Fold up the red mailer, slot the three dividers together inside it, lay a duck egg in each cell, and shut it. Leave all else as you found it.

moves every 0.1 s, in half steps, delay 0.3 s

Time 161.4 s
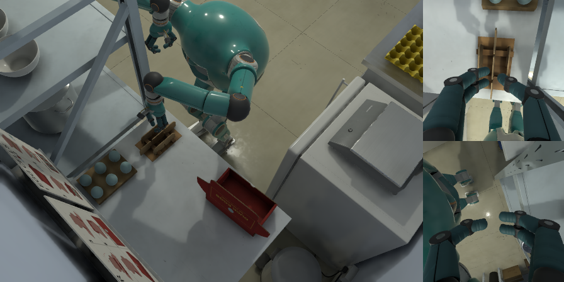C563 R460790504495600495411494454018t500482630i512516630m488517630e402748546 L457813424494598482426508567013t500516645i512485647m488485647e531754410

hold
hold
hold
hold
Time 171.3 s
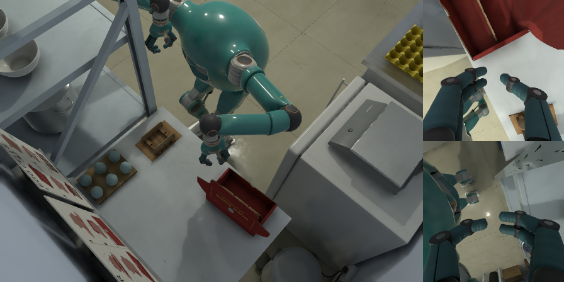C563 R460790504495600495411494454018t500482630i512516630m488517630e402748546 L513810388510599489405507471022t500520646i512481647m488481647e578770411

L405504576498562502500e421478487
L407502576496560502500e412476492
L407504576496560500500e408476496
L407504576496556500500e404480502
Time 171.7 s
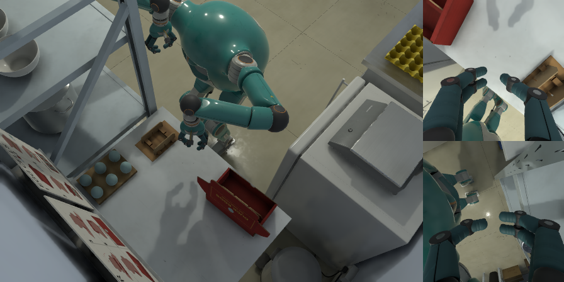C563 R460790504495600495411494454018t500482630i512516630m488517630e402748546 L493811406504599486402506516022t500520646i512481647m488481647e564765407

L407506574494550500500e399484507
L409522568496530502500e395492513
L418538561500510502500e405502514
L447548537e437510508
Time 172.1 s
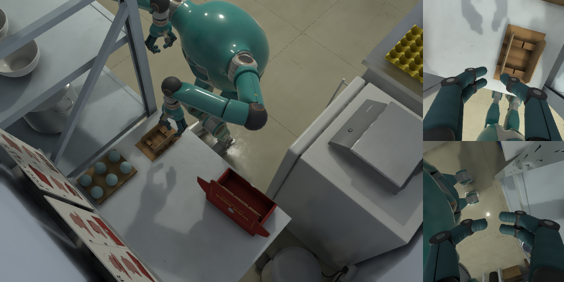C563 R459790504495600495411493454018t500482630i512516630m488517630e402748546 L472812422497598483418508557022t500520646i512481647m488481647e544760406

L479546513
L496526502
L500508500
hold
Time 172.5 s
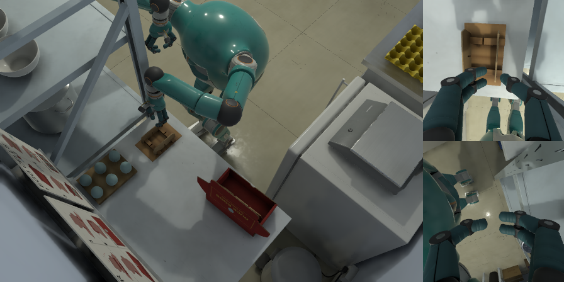C563 R459790504495600495411494454018t500482630i512516630m488517630e402748546 L456819435495598482427509568022t500520646i512481647m488481647e524760409

L500500498
hold
hold
L500518500t500494500i500506500m500505500
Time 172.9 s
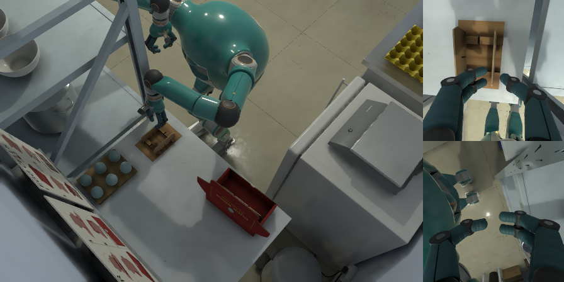C563 R459790504495600495411494454018t500482630i512516630m488517630e402748546 L455822435494598482427508568022t500520646i512481647m488481647e523761409

L500536500
L500538498t500494500i500506500m500505500
L500528500t500494500i500507500m500506500
L500514500t500494500i500507500m500505500
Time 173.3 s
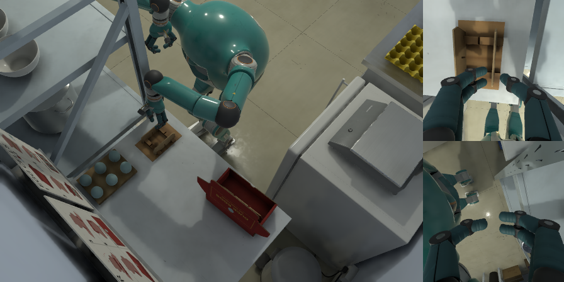C563 R459790504495600495411494454018t500482630i512516630m488517630e402748546 L455824435494598482427508568020t500519646i512482647m488482647e523762408

Lt500494500i500507500m500506500
Lt500494500i500506499m500506500
L500500500t500499500i500502499m500506500
Lt500496498i500505498m500502499
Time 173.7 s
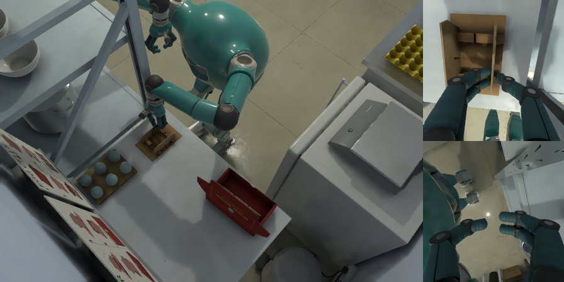C563 R459790504495600495411494454018t500482630i512516630m488517630e402748546 L455830435494598482427508568005t500511646i512490647m488489647e522765407

Lt500491495i500509496m500505496
Lt500486493i500512495m500509495
L500496500
L500490500i500512495
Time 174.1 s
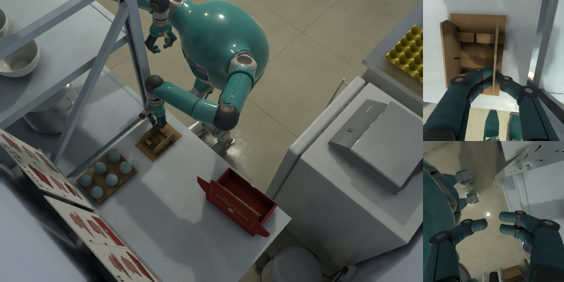C563 R459790504495600495411494454018t500482630i512516630m488517630e402748546 L455830435494598482427508568000t500509646i512492647m488492647e523765407

L500476500
L500462500
L502440500
L508422495e517466511
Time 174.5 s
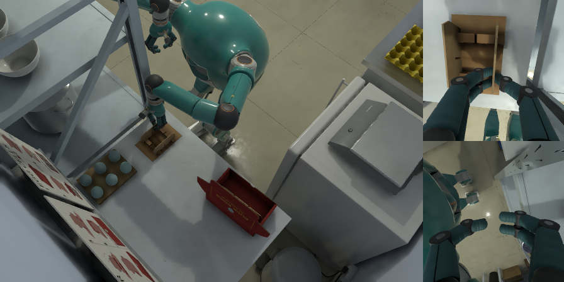C563 R459790504495600495411494454018t500482630i512516630m488517630e402748546 L455828435494598482427508568000t500508645i512493647m488492646e523764408

L532422476e544468505
L557434458
L576462441
L585488433500498500500
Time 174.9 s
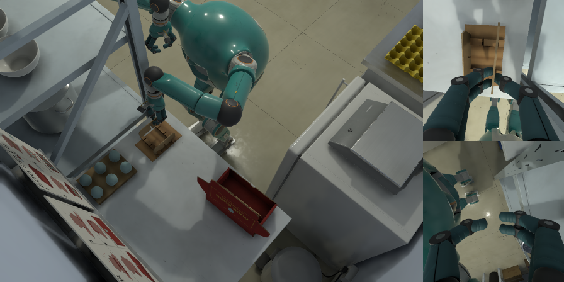C563 R459790504495600495411494454018t500482630i512516630m488517630e402748546 L456814434494598482427508568000t500508645i512493647m488492646e525760409

L589500432500496500500
L589500432500496500500
L589500432
L589502432502498500500
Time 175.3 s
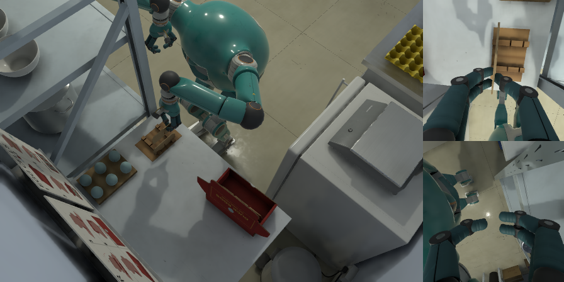C563 R459790504495600495411494454018t500482630i512516630m488517630e402748546 L473808421494598482426508567000t500508645i512493647m488492646e544760407

L587502432502496500500
L587502432
L587500430500498500500
L587500430500496500500
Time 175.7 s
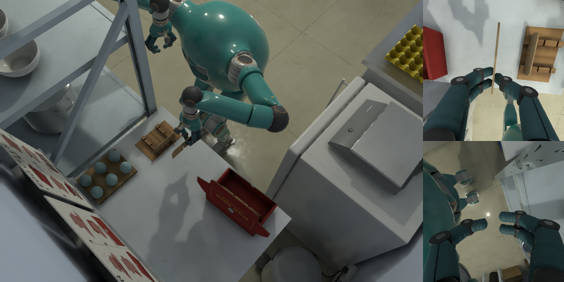C563 R459790504495600495411494454018t500482630i512516630m488517630e402748546 L492808406493598483425506565000t500508645i512493647m488492646e566766408

L585502427
L583502425500498500500
L583502425e544522525
L581504425
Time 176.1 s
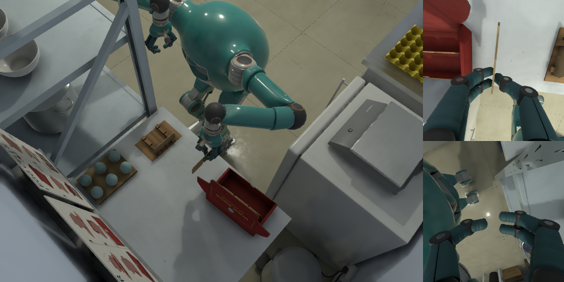C563 R460790504495600495411494454018t500482630i512516630m488517630e402748546 L511808391493598483423506564000t500508645i512493647m488492646e584771413

L577514425
L575526429
L555530450
L534528470
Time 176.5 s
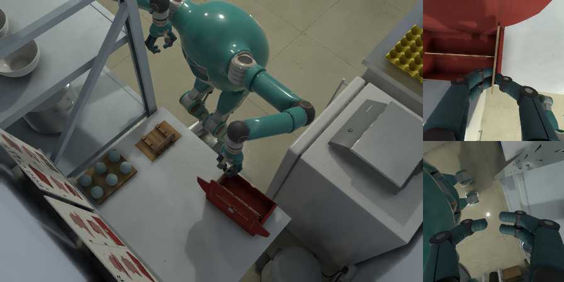C563 R459790504495600495411494454018t500482630i512516630m488517630e402748546 L529809374493598484423505563000t500508645i512493647m488492646e593775419

L515516487
hold
hold
hold
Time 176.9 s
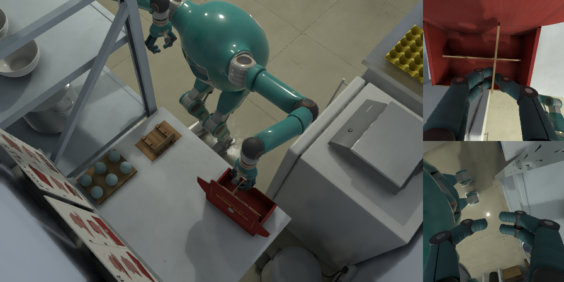C563 R459790504495600495411494454018t500482630i512516630m488517630e402748546 L540815364493598483423505563000t500508645i512493647m488492646e597777422

hold
L498506502500496500500
L496514502500492500500
L498520500500492500500
L498524500
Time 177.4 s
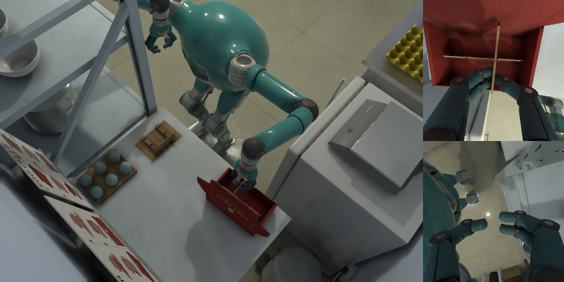C563 R459790504495600495411494454018t500482630i512516630m488517630e402748546 L540815364494598483422506563000t500508645i512493647m488492646e598777422

L500526500e504512500
L500528500e506510502
L500530500
L500534500
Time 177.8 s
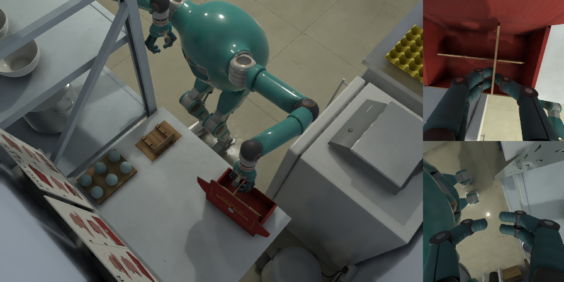C563 R459790504495600495411494454018t500482630i512516630m488517630e402748546 L539820364494598483420506560000t500508645i512493647m488492646e598777423

L500530500
L502526500
L500518500
L500512500
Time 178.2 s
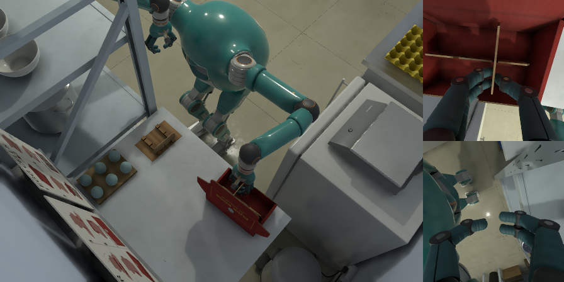C563 R459790504495600495411494454018t500482630i512516630m488517630e402748546 L539826364494598483420506560000t500508645i512493647m488492646e599778423

hold
hold
hold
hold
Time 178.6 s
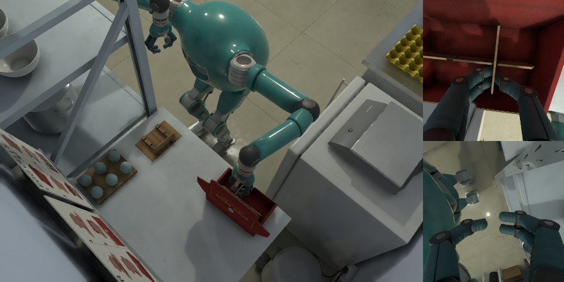C563 R459790504495600495411494454018t500482630i512516630m488517630e402748546 L539830364494598483420506560000t500508645i512493647m488492646e599778423

hold
Lt500493497i500506498m500505498
Lt500501500i500501500m500501500
Lt500502500i500499500m500498500
Lt500503500i500497500m500497500
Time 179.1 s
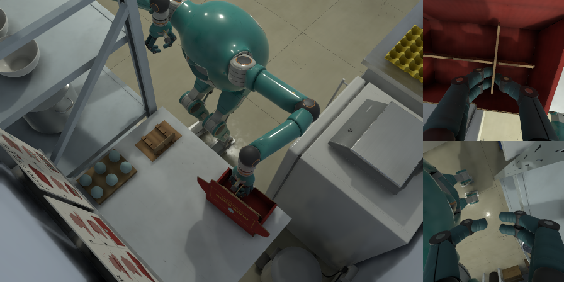C563 R459790504495600495411494454018t500482630i512516630m488517630e402748546 L539830364494598483420506560000t500508645i512493647m488492646e599778423

Lt500503500i500496500m500496500
Lt500506500i500492500m500494500
Li500494499m500496500
hold
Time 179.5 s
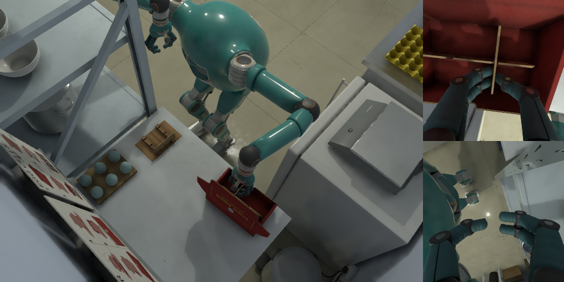C563 R459790504495600495411494454018t500482630i512516630m488517630e402748546 L539830364494598483420506560003t500511646i512491648m488490647e599778423

hold
hold
hold
hold
L500478502t500504500i500496500m500496500
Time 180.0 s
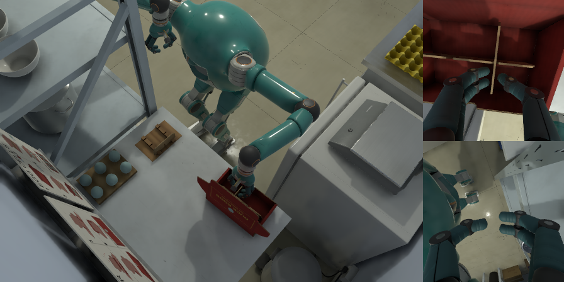C563 R459790504495600495411494454018t500482630i512516630m488517630e402748546 L539830364494598483420506560014t500516646i512485647m488485647e599778423

L502454506
L501432516
L496422528m500498500
L467434548500502500500
L436454566e477496480
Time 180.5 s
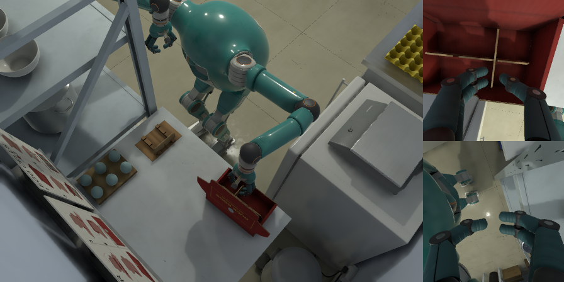C563 R459790504495600495411494454018t500482630i512516630m488517630e402748546 L540823365494598483420506560021t500520646i512482647m488482647e599778423

L417476573500504498500
L409492572498504498500
L405502574498504498500
L403502574500504500500
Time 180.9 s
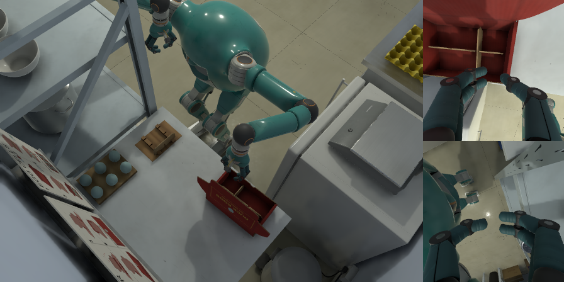C563 R459790504495600495411494454018t500482630i512516630m488517630e402748546 L530811377494598482421506560022t500520646i512481647m488481647e597777422

L403502572500506500500
L403504570
L403506572500504498500e412472466
L403504572500506498500e404464474
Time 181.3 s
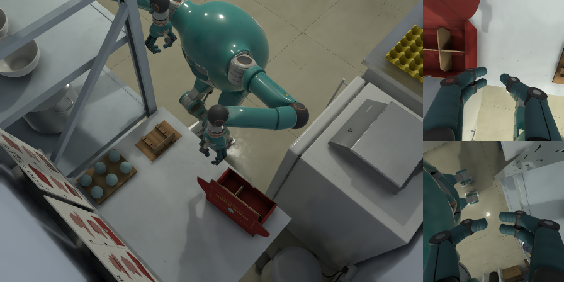C563 R460790504495600495411494454018t500482630i512516630m488517630e402748546 L510810393495598481423508563022t500520646i512481647m488481647e586773415

L403502570
L403508568500504500500
L408526564
L418540555
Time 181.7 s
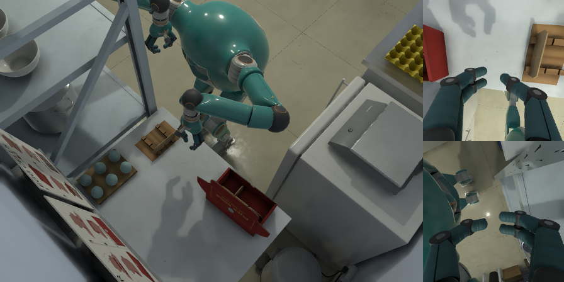C563 R459790504495600495411493454018t500482630i512516630m488517630e402748546 L489811408496598481425510566022t500520646i512481647m488481647e567766408

L446546532
L477544511
L496528502e496502500
hold
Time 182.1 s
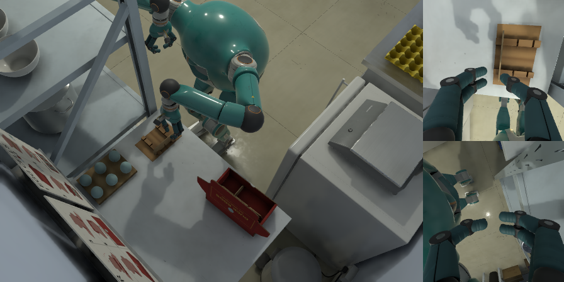C563 R459790504495600495411494454018t500482630i512516630m488517630e402748546 L470818421496598481426510567022t500520646i512481647m488481647e544763405

hold
hold
L502518498t500495500i500504500m500505500
L504534498t500494500i500505500
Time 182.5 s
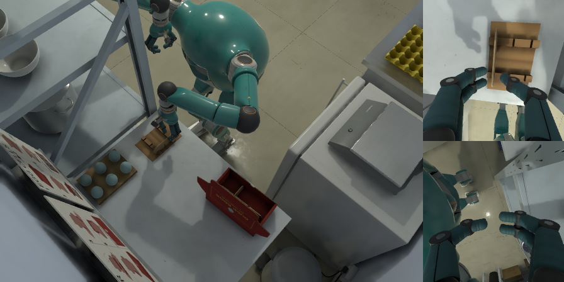C563 R460790504495600495411494454018t500482630i512516630m488517630e402748546 L469823422495598481426510567022t500520646i512481647m488481647e541764405

L502534498t500494500i500505500m500505500
L500526498t500494500i500505500m500506500
L500514500t500494500i500505500m500505500
Lt500494500i500505500m500506500
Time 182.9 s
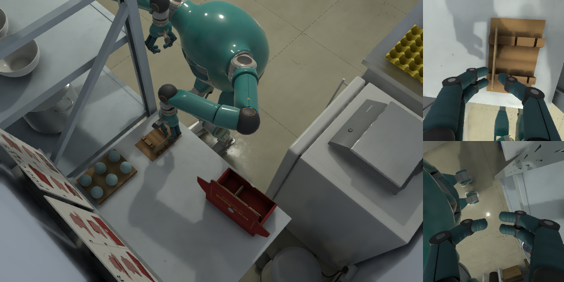C563 R459790504495600495411494454018t500482630i512516630m488517630e402748546 L469827422495598481426510567014t500516646i512484647m488485647e541765404

Lt500494500i500505500m500506500
L500500500i500505500m500506500
Lt500499499i500506499m500501499
Lt500494497i500503498m500505497
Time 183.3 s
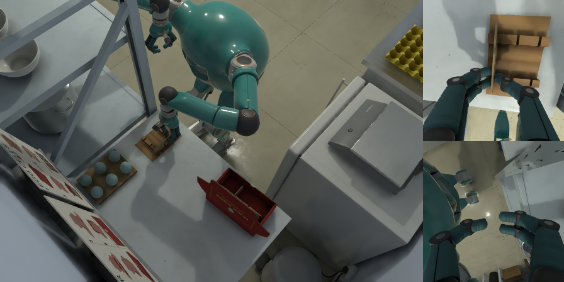C563 R459790504495600495411494454018t500482630i512516630m488517630e402748546 L469830422495598481426510567002t500509646i512490647m488490647e541767404

Lt500489495i500506497m500508496
L500498500t500485492i500508495m500511495
L500490500t500486493i500509496
L500476500
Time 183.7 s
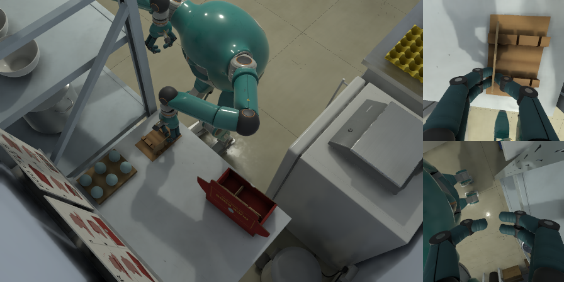C563 R459790504495600495411494454018t500482630i512516630m488517630e402748546 L469830422495598481426510567000t500508646i512492647m488492647e541767404

L500462500
L502440498
L508422495
L531422480
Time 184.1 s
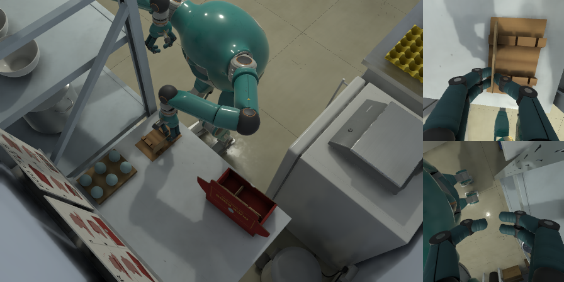C563 R459790504495600495411494454018t500482630i512516630m488517630e402748546 L469826422495598481426509567000t500507645i512492646m488492647e541766404

L557436462e564488508
L576462447500498500500e586502508
L586488440500496500500e596518508
L590500436500496500500
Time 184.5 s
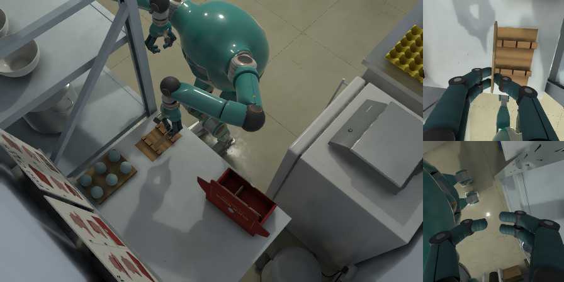C563 R459790504495600495411494454018t500482630i512516630m488517630e402748546 L474811418495598481426509567000t500507645i512492646m488492647e545762406

L588502436500496500500
L590502436500494500500
L588502438
L589502434500496500500
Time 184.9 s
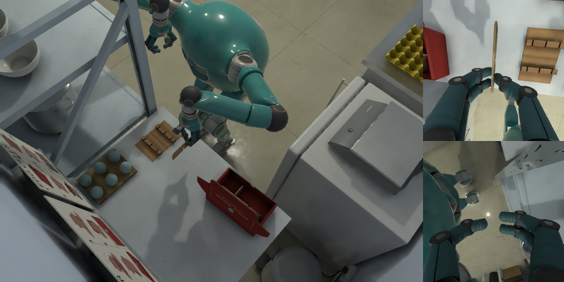C563 R459790504495600495411494454018t500482630i512516630m488517630e402748546 L492807405495598481425509565000t500507645i512492646m488492647e565765408

L587502432500496500500
L585502429500496500500
L581502427500496500500
L579502425500494500500
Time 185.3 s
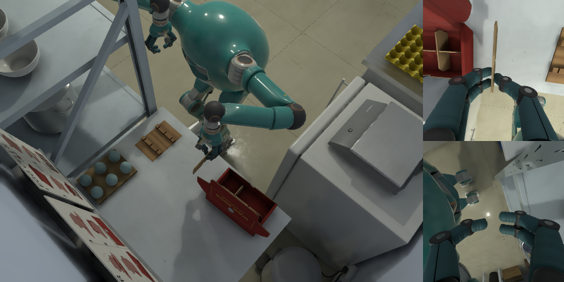C563 R459790504495600495411494454018t500482630i512516630m488517630e402748546 L512808391495598481422508562000t500507645i512492646m488492647e583771413

L579502425e525516516
L581502425500498500500e519516511
L579504425
L579514427
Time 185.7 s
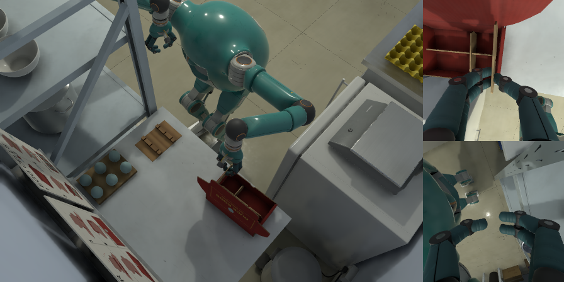C563 R459790504495600495411494454018t500482630i512516630m488517630e402748546 L529808375495598482420507560000t500507645i512492646m488492647e593775419

L575524433
L555528452
L532526470
L513516487
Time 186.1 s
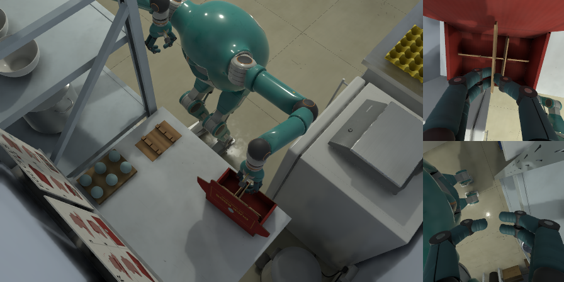C563 R459790504495600495411494454018t500482630i512516630m488517630e402748546 L547810359495598482420507560000t500507645i512492646m488492647e597777422

L504506496
hold
hold
hold
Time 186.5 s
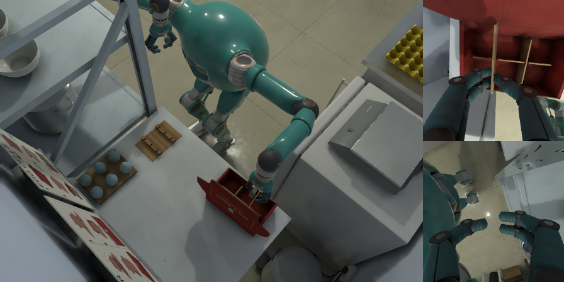C563 R459790504495600495411494454018t500482630i512516630m488517630e402748546 L553815353495598482420507560000t500507645i512492646m488492647e598777423

hold
L498506502500504500500
L498514502500506500500
L498520500
L500522500
L500526500
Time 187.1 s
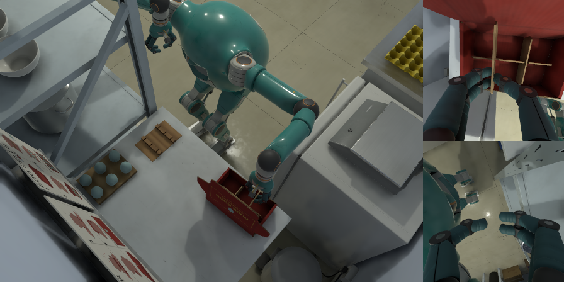C563 R459790504495600495411494454018t500482630i512516630m488517630e402748546 L553815353495598482421507561000t500507645i512492646m488492647e598777423

L500528500e504512500
L500532500e504512500
L500532500e504504502
L500532500
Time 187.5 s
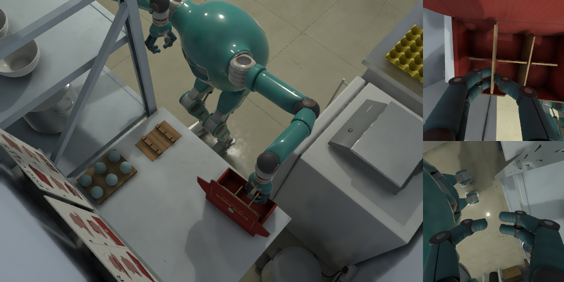C563 R459790504495600495411494454018t500482630i512516630m488517630e402748546 L553820353495598482422507562000t500507645i512492646m488492647e599777423

L498526500
L500518500
L500510500
L500504500
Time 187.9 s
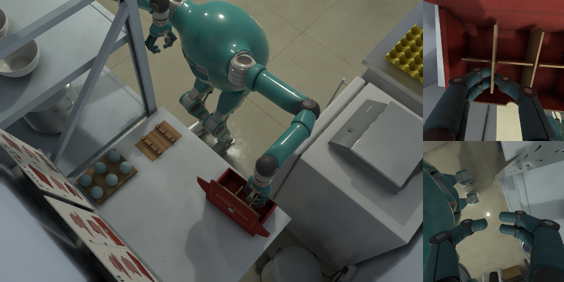C563 R459790504495600495411494454018t500482630i512516630m488517630e402748546 L553827353495598482422507562000t500507645i512492646m488492647e600779424

L500502500
hold
hold
hold
